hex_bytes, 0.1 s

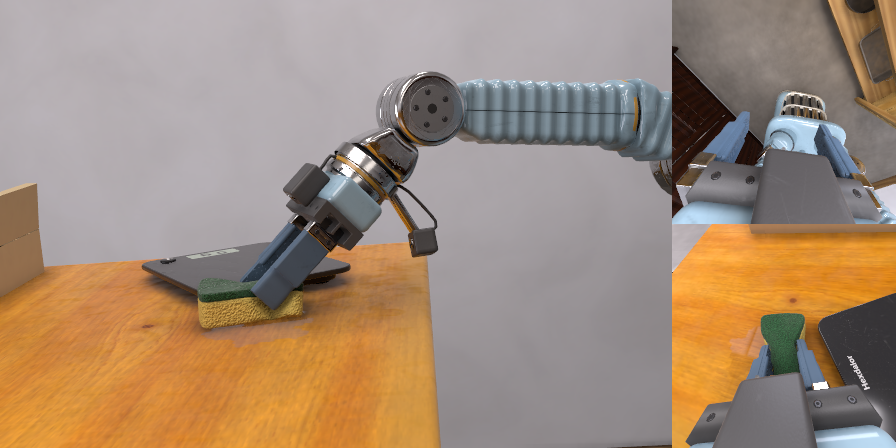R -83 199 927, -71 66 -23, -31 0 95, 37. L 406 199 480, 0 100 0, -65 0 76, 94. Camera 1146, -1 16 99, 100 8 0

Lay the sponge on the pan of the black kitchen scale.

7C77487D3800800800A627FF7FF800800800800000
